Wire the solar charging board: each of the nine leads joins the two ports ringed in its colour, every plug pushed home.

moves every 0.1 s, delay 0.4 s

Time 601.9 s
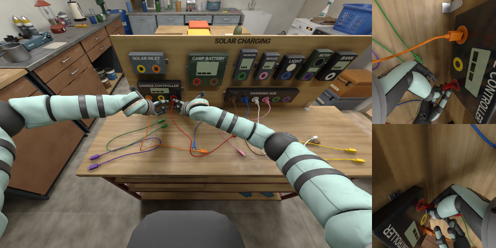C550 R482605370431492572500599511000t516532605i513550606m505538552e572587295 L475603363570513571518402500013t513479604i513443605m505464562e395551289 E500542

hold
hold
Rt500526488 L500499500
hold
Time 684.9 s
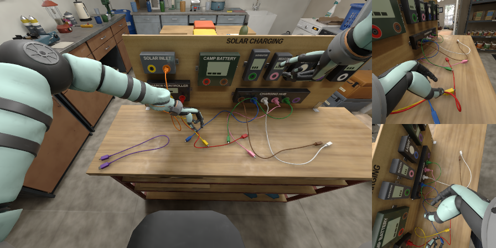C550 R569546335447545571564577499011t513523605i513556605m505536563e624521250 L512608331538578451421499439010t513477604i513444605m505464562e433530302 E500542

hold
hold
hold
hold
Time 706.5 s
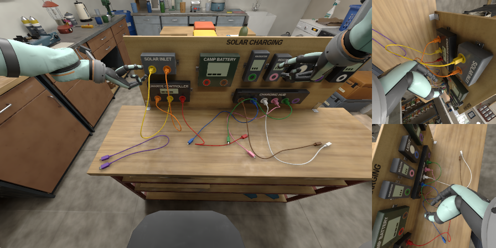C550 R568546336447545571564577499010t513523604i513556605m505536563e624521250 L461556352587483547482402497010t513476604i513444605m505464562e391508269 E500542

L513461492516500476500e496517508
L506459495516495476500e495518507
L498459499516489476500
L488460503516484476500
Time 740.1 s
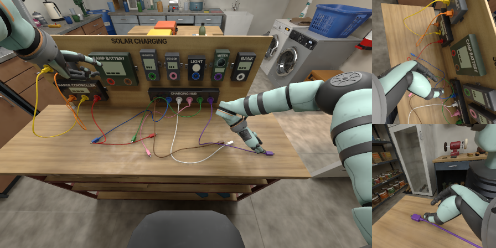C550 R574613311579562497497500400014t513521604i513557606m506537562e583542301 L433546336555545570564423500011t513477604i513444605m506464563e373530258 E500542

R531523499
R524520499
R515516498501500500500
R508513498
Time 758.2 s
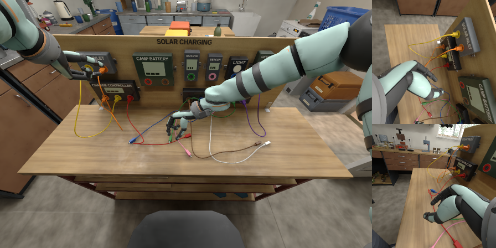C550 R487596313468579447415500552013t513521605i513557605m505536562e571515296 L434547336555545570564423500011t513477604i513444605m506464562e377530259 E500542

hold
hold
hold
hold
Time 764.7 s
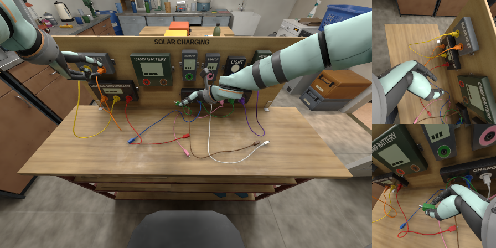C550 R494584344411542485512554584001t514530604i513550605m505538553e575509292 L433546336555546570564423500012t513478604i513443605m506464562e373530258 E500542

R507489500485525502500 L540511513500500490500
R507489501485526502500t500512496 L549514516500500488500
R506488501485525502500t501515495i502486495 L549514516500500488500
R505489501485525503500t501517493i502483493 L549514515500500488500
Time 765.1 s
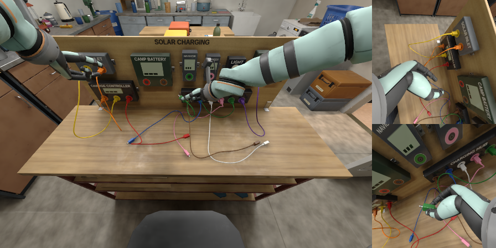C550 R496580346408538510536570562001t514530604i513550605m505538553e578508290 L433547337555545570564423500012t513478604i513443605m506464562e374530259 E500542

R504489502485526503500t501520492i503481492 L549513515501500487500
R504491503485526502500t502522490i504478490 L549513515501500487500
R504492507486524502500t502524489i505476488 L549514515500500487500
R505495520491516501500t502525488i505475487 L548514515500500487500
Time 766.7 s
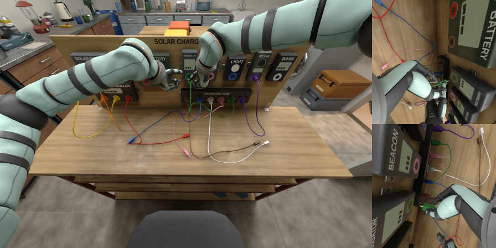C550 R503574365436550558549585480000t514531604i514550605m505538553e568510294 L492564357570512570517401500012t513478604i513443605m506464562e404553295 E500542

hold
R500498498 L500498498
hold
R500498499
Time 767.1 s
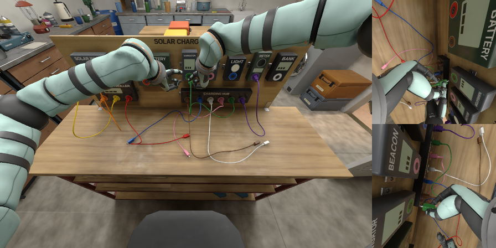C550 R503574365436550558549585481001t514531604i513550605m505538552e568510294 L492564357570512570517401500012t513478604i513443605m506464562e404553295 E500542

R500498499 L500498499
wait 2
R498499504501501500500 L503501504
R496500510502502500500 L505504509
R497500509 L505506511
R499499506 L505507510
R500498504 L505509507
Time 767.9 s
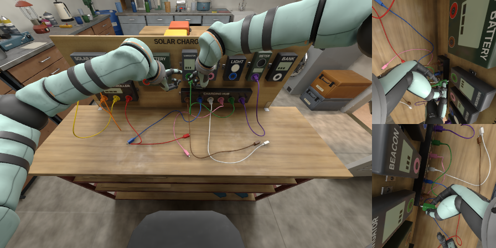C550 R503574365436550558549585481001t514531604i513550605m505538552e567510294 L492564357570512570517401500012t513478604i513443605m506464562e404553295 E500542

R501498503 L503511504
R501498504 L501513501
R500498505 L500513500
R500498503 L500507499
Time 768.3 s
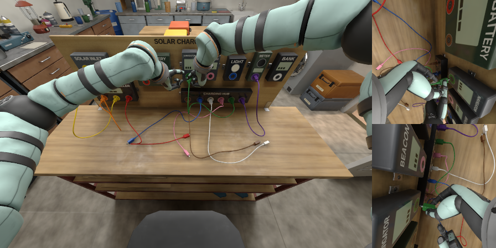C550 R501574369437550559549585481001t514531604i513550605m505538552e565512295 L494567362570512570517402500012t513478604i513443605m506464562e407555296 E500542

Rt502513495i502485494m500500501
Rt503516494i503482493
Rt504518493i504480492
R500499501t504520491i505478490
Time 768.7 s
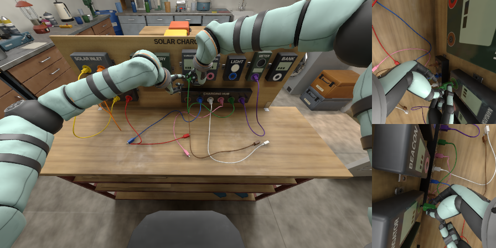C550 R501574372437550559549585481000t513531604i513551605m505538552e563513296 L494573364570512570517401500012t513478604i513443605m506464562e408559297 E500542

Rt504523490i505475488
Rt504524489i505474487
Rt504523489
L501499500
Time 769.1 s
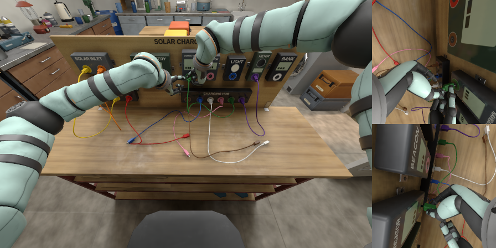C550 R501574372437550559549585481000t512532604i513551605m505538553e563513296 L494573364570512570517401500012t513478604i513443605m506464562e408559297 E500542

hold
L500499500
L500499500
hold
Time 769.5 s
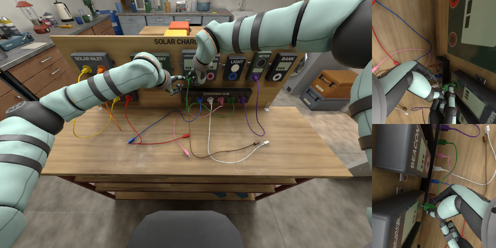C550 R501574372437550559549585481000t513532604i513550605m505538553e563513297 L494573364570512570517401500012t513478604i513443605m506464562e408559297 E500542

hold
L507500502t500496500i500505500
R501498501 L513501504
L515502505i500505500
L514502505t500497500i500506500
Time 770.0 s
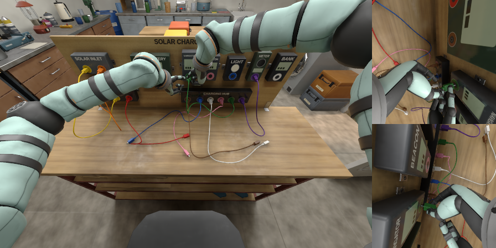C550 R501574372437550559549585481000t513532604i514551605m505538553e563513297 L494574364570512570517401500012t513478604i513443605m506464562e408559297 E500542

L509500503t500497500i501505500
Lt500497500i501506500
Rt506522490 Lt500497501i501506500
Lt500497501i501506500
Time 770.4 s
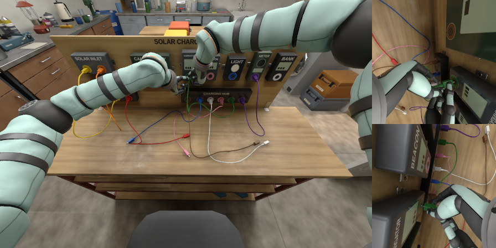C550 R501574372437550559549585481000t512532604i514551605m505538553e563513297 L499575366570512570517402500006t513475604i513448605m506464562e412559299 E500542

Lt500496500
L500499500t500494499i500502499
R501499502 L501499502t500497499i500504499
L501498504t500491497i501510497
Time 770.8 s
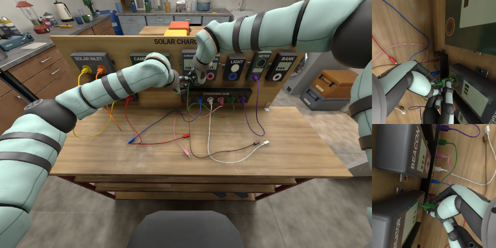C550 R501574372437550559549585481000t513532604i514551605m505538553e563513297 L501575367570512570517402500001t513472605i514453606m506464562e414559300 E500542

R500499503 L501498505t502485495i503515494m500500497
L501498506t502482493i503518492
R501499503 L500498507
R501499504 L500498509m500500497
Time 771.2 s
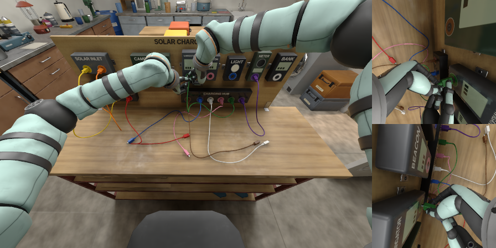C550 R501574372437550559549585481000t514532604i514550605m505538553e563514297 L501575367570512570517401500000t512470605i514457606m506464562e414559300 E500542

R501499504t502524489 L500498511
R501499504 L500498512m500500497
L500499512m500500497
hold
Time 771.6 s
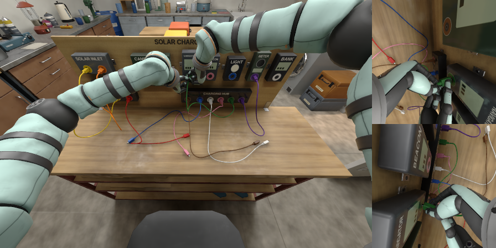C550 R501573374437549560549585481000t515531604i514550605m505538553e562515298 L501574370570512570517401500000t511467604i515459605m506464559e416559301 E500542

hold
Lm500499498
L500501512
L501503513
L501503513
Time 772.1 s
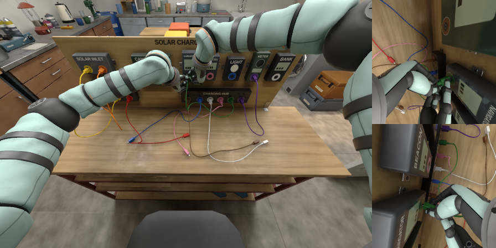C550 R501573374437549560549585481000t515531604i514550605m505538553e562515299 L501574371571512570517401500000t511467604i515459605m506463554e416559302 E500542

L501502513
Lt504483494i503514493
L500501513
L500501513
hold
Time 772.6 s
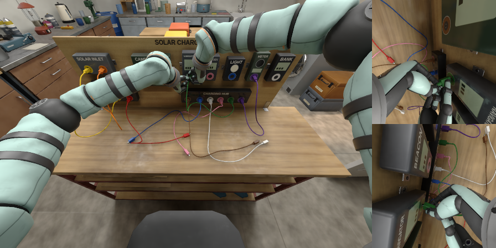C550 R501573375437549560549585481000t515532604i514550605m505538553e562515299 L502575371571512570517401500000t510467604i515462604m506463553e417560303 E500542

hold
hold
L499500501
R500500503500501500500 L499500492t506490497i502509496m500500501
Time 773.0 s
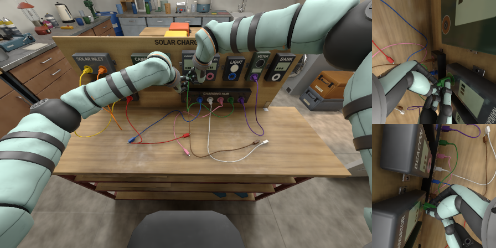C550 R501573375437549560549585481000t514532604i514550605m505538553e562515299 L502575371570512570517401500000t508466603i515461604m506463553e417560302 E500542

L500500492t505502500i500495500m500500505
Lt503511501i498485501m500501507
Lt502513501i498484501m499500506
Lt501514501i497487501m499500507
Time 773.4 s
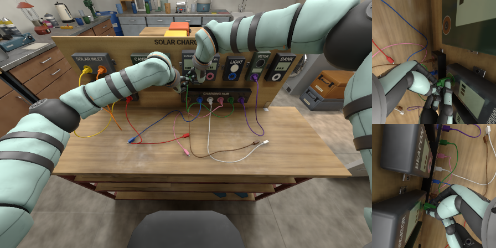C550 R501573374437549560549585481000t513532604i514550605m505538553e562515298 L501575370570512570517402500000t509465603i514460604m506463553e416560301 E500542

L498498499t499512500
L496497500t498510500m500500502
L498496500
Lt498504500
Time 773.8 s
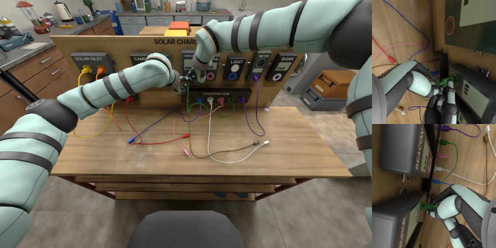C550 R501573373437549560549585481000t512532604i514550605m505538553e562514297 L501575367570512570517402500008t515475604i514445606m505463560e415560300 E500542

L500498499t498502500
Lt498500500
Lt498499501
Lt498498501
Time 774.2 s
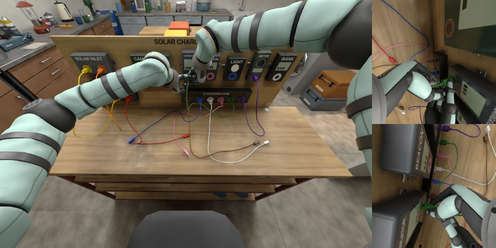C550 R501573373437549560549585481000t512532604i514550605m505538553e562514297 L500574367570512570517401500017t514483604i513443606m505463563e414559300 E500542

Lt497497500
Rt506523489 L501499500t497497500
Lt498496500i500505500
L501498501t499494500i500507500
L501497502t500493500i501507500
Lt499494499i501508499
Lt500494500i501507500
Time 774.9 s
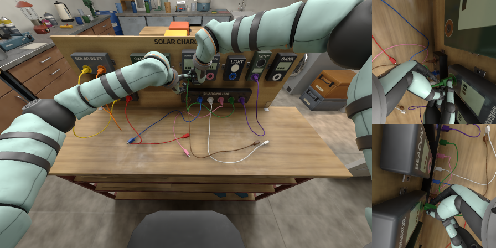C550 R501573373437549560549585481000t513532604i514550605m505538553e562514297 L500574367570512570517401500015t513481605i513443606m505463563e414559300 E500542

Lt500494500i501506500
Li501506499
Lt500494500i500502499
Lt500494499
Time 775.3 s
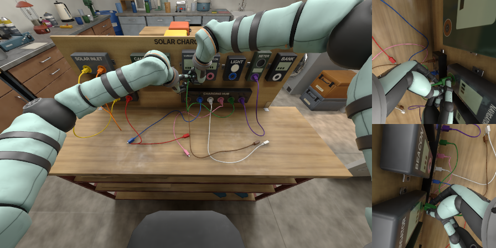C550 R501573373437549560549585481000t513532604i514550605m505538553e562514297 L500573368570512570517401500004t513474605i513452606m505463563e414559300 E500542

Lt500496499i500502499
Lt500493497i501509497m500500499
L500500500t501488495i503515494m500500497
L501502501t502484493i504519492
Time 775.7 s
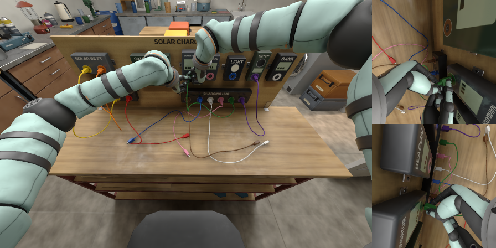C550 R501573373437549560549585481000t513532604i514550605m505538553e562514297 L500574368570512570517402500000t513469605i514455606m505463563e414559300 E500542

L501502503m500500497
L500501505m500500497
L500500506
L500499507m500500497
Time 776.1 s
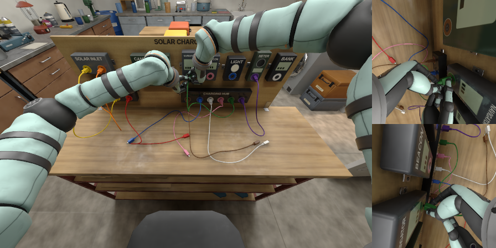C550 R501573373437549560549585481000t513532604i514550605m505538553e562514297 L501574368570512570517401500000t513466604i516457605m505463560e415559300 E500542

L499499509t504486495
L499499510m500500498
L499499512m500500498
L499499513m500500498
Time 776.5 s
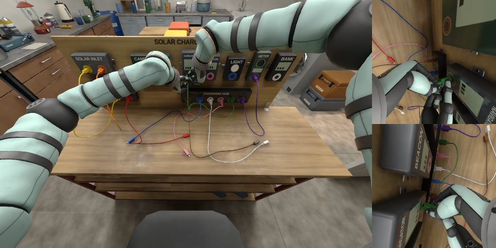C550 R501573374437549560549585481000t514532604i514550605m505538553e562514298 L501574369570512570517401500000t510465603i514459605m505463557e416559301 E500542

L498499513i503514494m500500498
Lm500499498
hold
Li503515493
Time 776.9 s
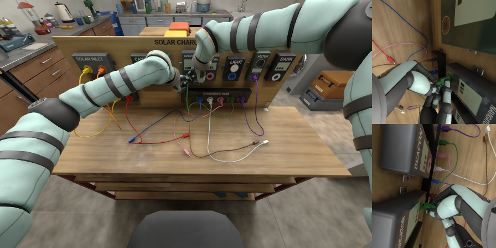C550 R501573375437549560549585481000t514532604i514550605m505538553e561515299 L501574371571512570517401500000t509465603i514459605m505463555e416559302 E500542

hold
hold
Rt506524489 L498499500t506489496i503513494
L497499491t505499499i500502498m500501504
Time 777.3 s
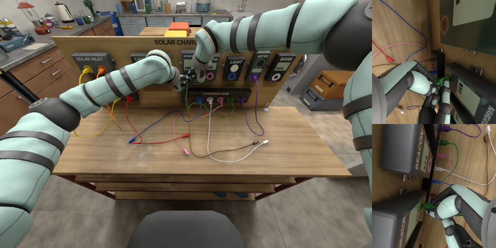C550 R501573375437549560549585481000t514531604i514550605m505538553e562515299 L501574371571512570517401500000t508464603i514459605m505462553e416559302 E500542

L498499492t504510501i499489500m500500506
Rt503525488i505476488 L499498494t503514501i499485500m500502507
Lt502514501m500501506
Lt500512501
L499499500t499509500
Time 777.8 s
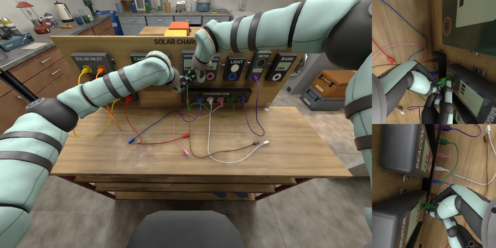C550 R501573373437549560549585481000t513531604i513549605m505538553e562514297 L501574368570512570517402500000t511466603i514457604m505463556e415559300 E500542

L497498500m500500501
hold
Lt499499500
Lt500496500
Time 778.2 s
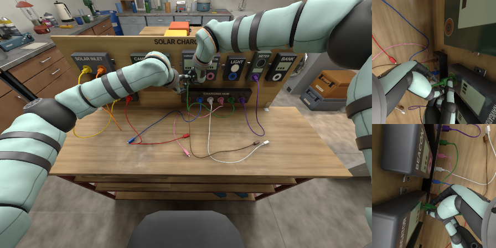C550 R501573373437549560549585481000t512531604i513550605m505538553e562514297 L501574367570512570517402500012t514478604i513444605m505464561e414559300 E500542

L501500500
hold
hold
hold
L500497500t499497500i499503500
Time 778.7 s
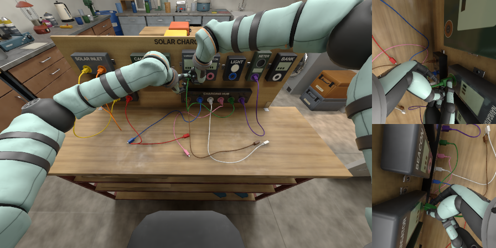C550 R501573373437549560549585481000t512532604i513550605m505538553e562514297 L500574367570512570517401500016t513482604i513443605m505464562e414559300 E500542

L500496501
L500497501i500504500
Lt500497500i501504500
Lt500497500i500504500
Li500504500
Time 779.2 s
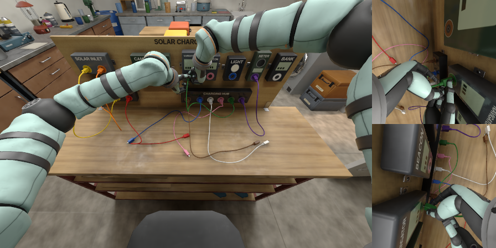C550 R501573373437549560549585481000t512532604i513550605m505538553e562514297 L500574367570512570517401500012t513478604i513443605m505464562e414559300 E500542

Lt500497500i500504500
Lt500497500i501504500
Lt500497500i501504500
L501499500t500497500i501504500
